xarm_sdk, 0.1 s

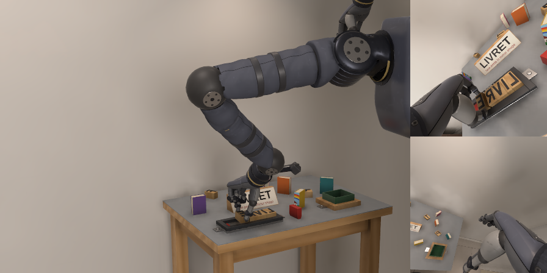R 437 58 1302, 0 0 -100, 100 0 0, 96, tips 15 -12 123, 21 106 124, 4 106 125, -13 107 122, -28 104 102. L 319 421 839, 8 18 -98, -95 -29 -13, 21, tips 15 -22 124, 14 -71 125, 7 -45 62, -10 -43 56, -22 -42 51. Camera -1010 715 1340, 97 -14 -20, -15 -99 -3
right.set_servo_cartesian([437.4, 58.4, 1302.1, -180.0, 0.0, 90.0])
right.set_gripper_position(850)
right.move_thumb(14.9, -12.0, 123.1)
right.move_index(21.1, 105.6, 124.2)
right.move_middle(3.9, 106.3, 125.3)
right.move_ring(-12.6, 106.7, 121.6)
right.move_little(-28.2, 104.3, 102.2)
left.set_servo_cartesian([319.5, 420.7, 839.4, -172.6, 8.3, -72.0])
left.set_gripper_position(188)
left.move_thumb(14.7, -21.9, 124.1)
left.move_index(14.5, -71.3, 125.3)
left.move_middle(6.8, -45.1, 62.3)
left.move_ring(-10.0, -42.6, 56.0)
left.move_little(-22.0, -41.7, 50.6)

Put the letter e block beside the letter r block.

right.set_servo_cartesian([437.3, 58.3, 1302.1, -180.0, 0.0, 90.0])
left.set_servo_cartesian([320.1, 421.4, 837.1, -177.3, 8.1, -72.7])
left.set_gripper_position(57)
left.move_thumb(15.9, -38.7, 120.2)
left.move_index(16.9, -53.8, 121.2)
left.move_middle(6.8, -44.3, 62.9)
left.move_ring(-10.5, -42.1, 56.6)
left.move_little(-21.7, -41.7, 50.5)
